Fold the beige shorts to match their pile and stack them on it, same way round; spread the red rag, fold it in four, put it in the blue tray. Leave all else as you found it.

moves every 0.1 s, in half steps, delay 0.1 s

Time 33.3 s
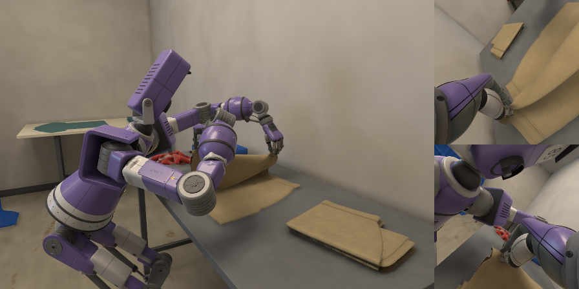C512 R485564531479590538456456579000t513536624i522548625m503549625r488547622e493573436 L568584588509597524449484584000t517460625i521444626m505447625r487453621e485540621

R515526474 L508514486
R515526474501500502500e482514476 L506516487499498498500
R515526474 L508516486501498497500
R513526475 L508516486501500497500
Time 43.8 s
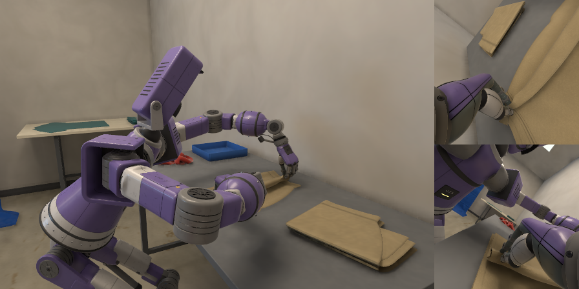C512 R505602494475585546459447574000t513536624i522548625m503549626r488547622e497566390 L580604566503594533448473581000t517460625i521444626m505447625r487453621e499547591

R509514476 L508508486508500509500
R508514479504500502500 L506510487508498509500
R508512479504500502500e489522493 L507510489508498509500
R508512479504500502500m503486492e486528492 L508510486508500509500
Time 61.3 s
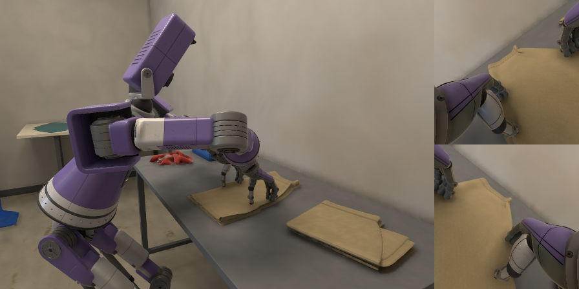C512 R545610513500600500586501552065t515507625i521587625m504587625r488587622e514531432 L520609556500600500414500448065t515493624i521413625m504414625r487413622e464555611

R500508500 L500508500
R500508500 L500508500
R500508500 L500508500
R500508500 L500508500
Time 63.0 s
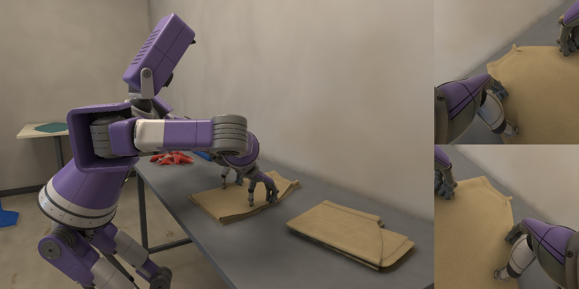C512 R545612514500600500586500552065t515506624i521587625m504587625r488587622e514533432 L520612556501600501414501448065t515493624i521413625m504413625r488412621e464556610

Rt500505500i500495500m500495500r500496500 Lt500494500i500506500m500505500r500505500
L498508501
Ri500495500r500496500 Lr500505500
Rt500505500i500495500m500495500r500495500 Lt500495500i500505500m500505500r499505500
R499506498i500495500m500495500r500495500 Li500505500r499505500
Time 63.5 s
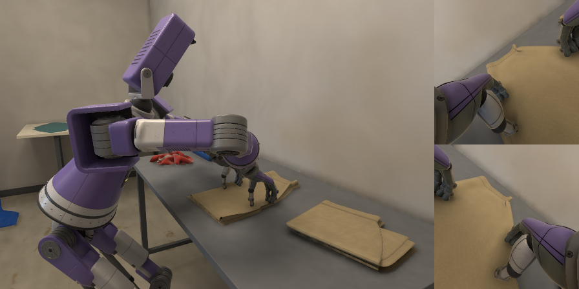C512 R545612514500600500586500552060t515508624i521583625m504583625r488583622e514533432 L520612556501600501414501448057t515490624i521418625m504417625r488417621e464556610

Rt500505500i500495500r500495500 Lt500495500i500505500m500505500
R499508498t500505500i500495500m500495500r500495500 Li500505500m500505500r500505500
Rt500505500i500495500m500495500r500494500 Lt500495500i500505500m500505500r500505500
Ri500495500r500494500 L500508500i500505500m500505500
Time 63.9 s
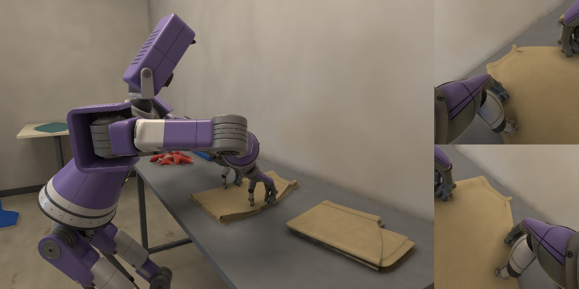C512 R545612514500600500585500552053t515511624i521579625m504578625r488577622e514533432 L520612556501600500414501448050t514487624i521422625m504422625r487422621e464556611

Rt501505500i500495500m500495500r500494500 Lt501495500i500505500m500504500r500505500
Rt501505500i500495500m500495500r500494500 Li500505500m500504500
Rt500506500i500495500r500494500 Lt501495500i500505500m500504500r500504500
Ri500495500m500495500r500494500 Lt501495500i500505500m500504500r500504500
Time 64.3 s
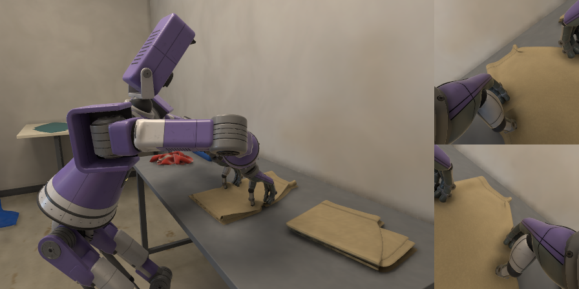C512 R545612514500600500585500552046t515513624i521575625m504574625r488569622e514533432 L520612556501600500414501448043t514485624i521427625m504427625r487427621e464556610

Rt500506500i500495500m500495500r500494499 Lt500495500i500505500m500504500r500504500
Rt500506500i500495500r500494499 Lt500494500i500505500m500504500r500504500
Rt500506500i500495500m500495500r500494500 Li500505500m500504501r500504500
Rt500506500i500495500m500495500 L498506501t501494500i500506500m499504501r500504500
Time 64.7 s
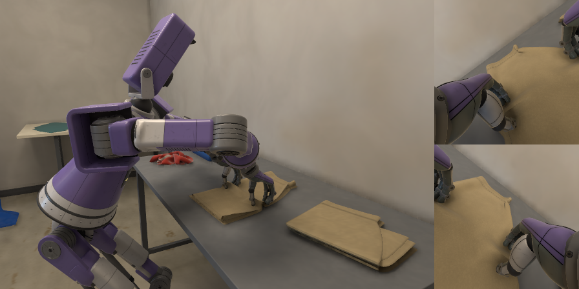C512 R545612514500600500585500552039t515516625i521570625m504569625r488562621e514533432 L520612556501600500414501448036t514482625i521431626m505431625r487431621e464556610

R502508499t500507500i500495500m500495500r500495500 Lt501494500i500506500m499505500r500504500
Rt500508500i500494500m500495500r500494500 L501508502t501494500i500506500m500505500r500505500
Rt500508500i500494500m500495500 Lt500493500i500507500m500505500
Rt500508500i500494500m500495500r500495500 Lt500493500i500507500m500505500r500505500
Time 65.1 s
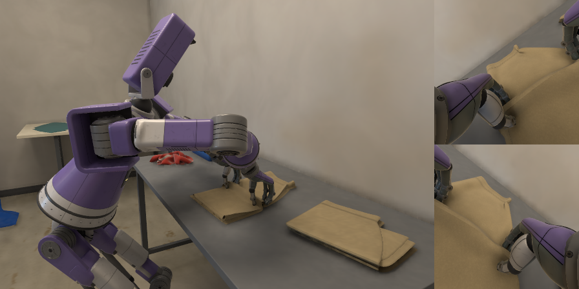C512 R545612514500600500585500552029t515521625i521565626m504564625r488556622e514533432 L520612557501600500414501448027t515478625i521437626m504436625r487436621e463556611

Rt500509500i500494500m500495500r500494500 Lt500492500i500507500m500505500r500505500
R499508498t500509500i500493500m500494500 L498508501t500492499i500508499m500505500r500505500
Rt500510499i500493500m500494500r500495500 Lt500491499i500508499m500505500r500505500
R501508497t501506499i500492499m500494500 Lt500491499i500508499m500506500r500505500
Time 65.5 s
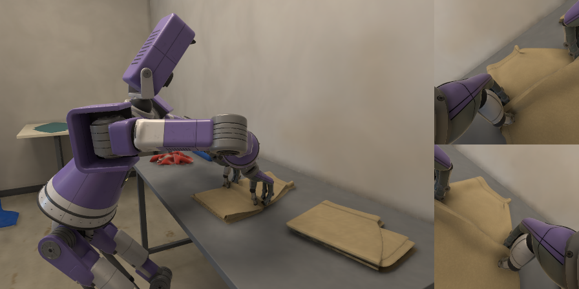C512 R545612514500600500585500552019t514526626i521560626m504560626r488550622e514533432 L520612557501600500414501448017t515474625i521443626m504441626r487440622e463556611

Ri500491499m500493499 Lt500497500i500508499m500506500r500505500
Ri500491499m500493499 Lt500498499i500502499m500506500r500506500
Rt500504499i500492498m500493499 Lm500506499r500506500
Rm500493499 L497506499m500506499r500506500
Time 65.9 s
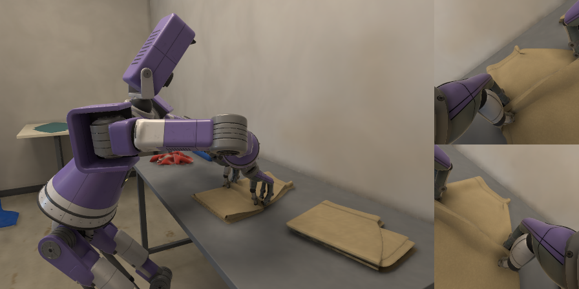C512 R545612514500600500585500552011t515527625i522553626m504553626r488547622e514533432 L520612557500600500414500448010t515473625i521448626m504448626r487446622e463556611

R499508498t500513497i499494498m501497498 L497506499t502480494i499511496m500504497r501506500
Rt502529491i498486494m501493496 Lt503465487i498519492m501507495
Rt505543481i497478489m502489493 L500508500t505455478i497525487m501510493
Rt506545477i497476487m501487493 Lr501507496
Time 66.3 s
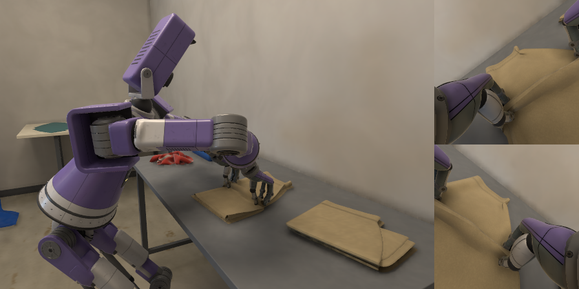C512 R545612514500600500585500552007t515529625i521550625m504551625r488547622e514533432 L520612557500600500414500448005t515469624i521449625m504450625r487451623e464556611

Lr501508496
Ri497476487 Lt506458478i497525487m503511494
Rt506543478 Lt506457478i497526487
Ri497475487 Lm502512494
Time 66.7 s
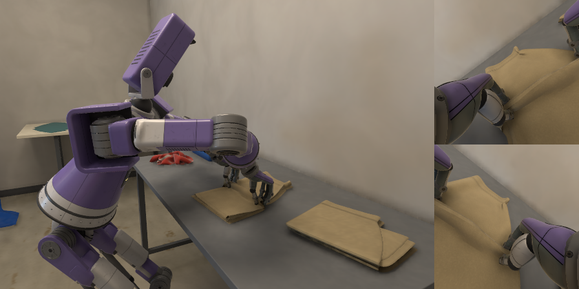C512 R545612514500600500586500552003t515531624i521549625m508550625r488547622e514533432 L520612556500600500414500448003t515468624i521449625m503450624r487454621e464556610

Rt506544478m498488494
Li497526486m498512494
Ri497475486m499487493
Rt507545477m504487494 Lm499513493
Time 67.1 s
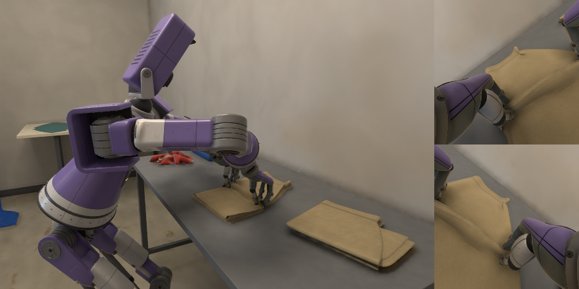C512 R545612514500600500585500552003t514531625i521549625m502549625r488547622e514533432 L520612556500600500414500448003t515468624i521450625m506451625r487454621e464556611

Lt506456478
L498506501
hold
L500508500
Lt505455477
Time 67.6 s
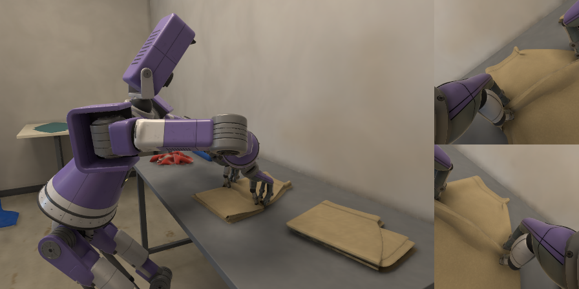C512 R545612514500600500585500552003t514531625i521549625m502549625r488547622e514533432 L520612556500600500414500448003t515469625i521450625m506451625r487455621e463556611

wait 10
Rt507546477
R503504498500502500500 L500502500
R504496500 L501494502500500500500
R506486499m503487493 L504486502
R507478500501500497500 L505478504501500497500
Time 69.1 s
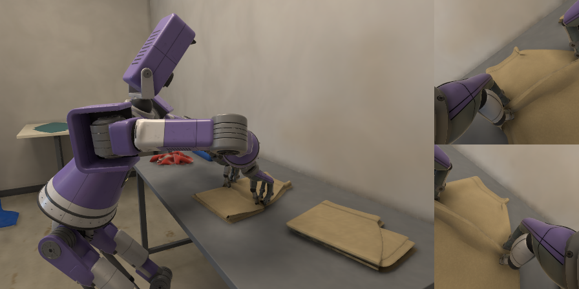C512 R545611514500600500586500551003t514531625i521549625m502549626r488547622e514532432 L520611557500600500414500448003t515468625i521450626m506451625r487455621e464556611

R507474500m503486492 L504474502
R506472501502500499500 L504472502
R507470500502500499500 L507470503502498499500
R507472500 L507470503
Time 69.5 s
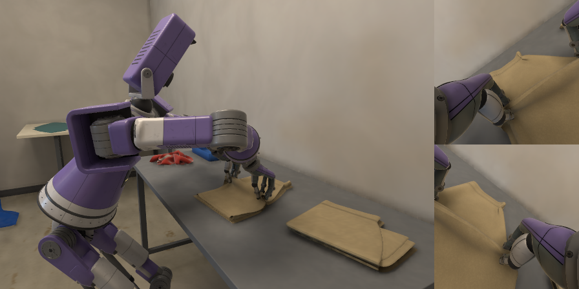C512 R547605514501600501586499551003t514532625i521550625m503550626r488547622e513530431 L521605557501600501414501448003t515468625i521450626m506451625r487455621e464554611

R507472500501500497500 L507470503
R506472501e497476499 L505474504502500499500
R506474501 L504476502
R506478501502500499500 L504476502
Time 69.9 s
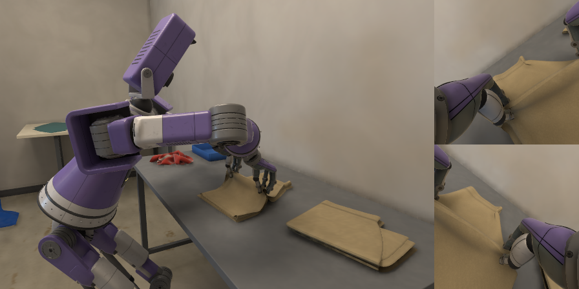C512 R548600514502600501586497552003t515532625i521550625m503550626r488547622e513526431 L522600557502600502415503448003t515468625i521450626m506451625r487455621e465552611

R504484500 L503482501
L501492502
R502498499
hold
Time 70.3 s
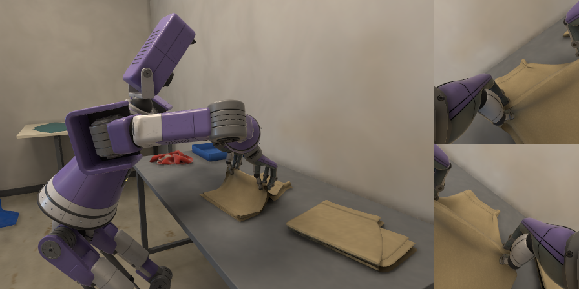C512 R548597514503600502586496552003t515532625i521550625m503550626r488547622e513524430 L523596558502600502415503448003t515468625i521450626m506451625r487455621e465551611

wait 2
R504490500 L503490501499500498500
R508480502 L507480503501500497500
R511472503499500498500 L509472504
R512470504501500497500 L509470504
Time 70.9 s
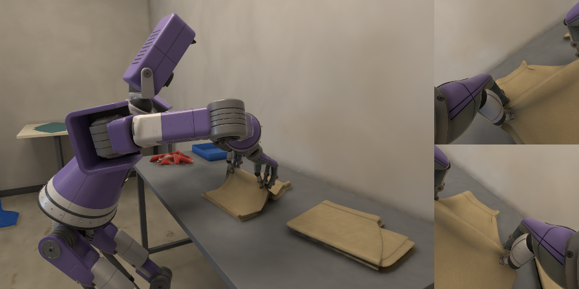C512 R549595515503600502586496551003t515532625i521550625m503550626r488547622e512523431 L524595558504600502415504448003t515468625i521450626m506451625r487455621e465551611

R513466506 L512468504
R515464505 L514466503501500497500
R517462504e496478505 L517462504
R518460506501500497500e494472506 L518458506
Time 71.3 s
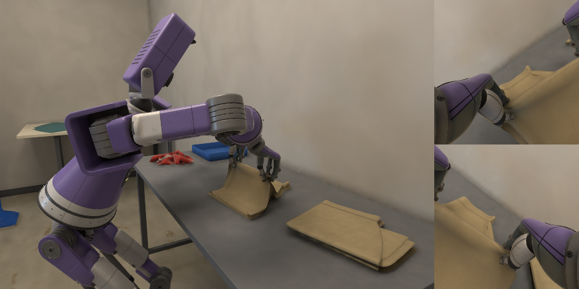C512 R552589516504600502586495551003t515532625i521550625m503550626r488547622e512520431 L526589559504600502415504448003t515468625i521450626m506451625r487455621e467549611

R518458506 L519458505502502499500
R520456506 L519458505
R522454505502500499500 L522456505502500496500e516484495
R523456507502500496500 L524454504
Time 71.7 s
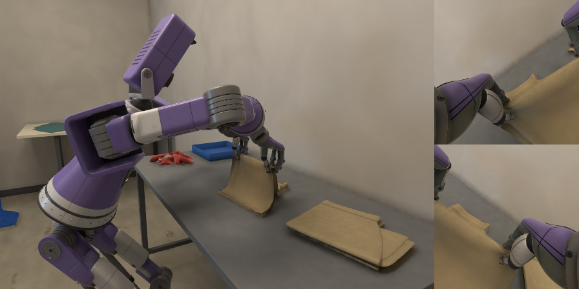C512 R556579517505600503586494551003t515532625i521550625m503550626r488547622e511515432 L530579560505600503414506449003t515468625i521450626m506451625r487455621e469547610

R525456506 L525456503501500497500
R525454506502502496500 L526454505502502496500
R526454505 L529454505502502496500
R528454504502502496500 L532454506502502496500
